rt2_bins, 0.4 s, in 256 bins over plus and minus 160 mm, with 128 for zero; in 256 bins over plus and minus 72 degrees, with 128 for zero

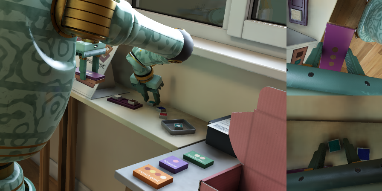R 653 -58 23, 54 3 -84, 6 -100 0, 40. L 462 91 116, 1 0 -100, -100 -1 -1, 49. Base. Camera -560 -860 513, 78 54 -31, 59 -80 9

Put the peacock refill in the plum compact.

0 129 128 126 128 128 128 223 128 128 128 128 128 128 164 128 128 128
